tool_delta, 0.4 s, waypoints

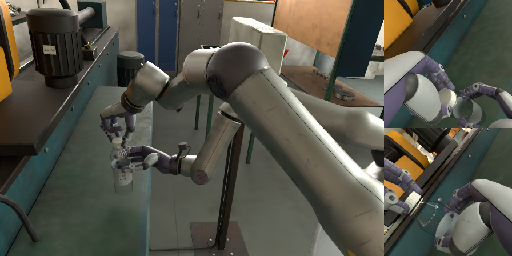R -180 520 766, -86 6 -51, -51 -1 86, 49, tips 16 19 136, 25 84 138, 5 85 138, -15 85 134. L -179 437 767, 2 100 7, 87 2 -49, 25, tips 2 -32 135, 24 -68 136, 6 -79 138, -11 -28 71. Camera 629, 3 45 89, 100 -7 0

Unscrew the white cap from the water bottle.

R491502496496498502485t506554477i497466489m500482494r501490498 L498499499502498462475t530451473i498519492m500532485r500500500
